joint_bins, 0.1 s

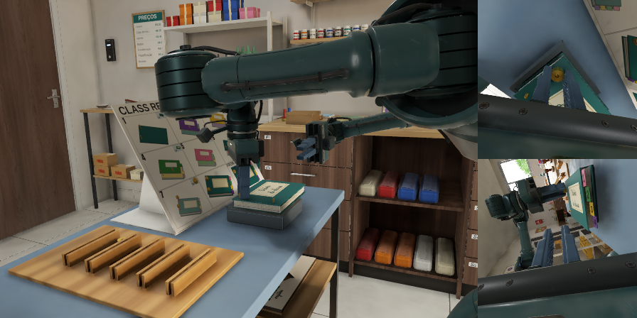R joints 57 44 -74 81 -24 63 -10, 465 -71 116, -16 98 -12, 2 -12 -99, 14. L joints 84 40 -93 102 -96 84 117, 455 159 69, 0 0 -100, 82 -57 0, 19. Torso joints 401. Base. Camera -121 743 322, 69 -69 -22, -71 -70 -3

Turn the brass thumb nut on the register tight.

128 128 128 128 128 128 128 32 128 128 128 128 128 128 83 30 128 128 128 128
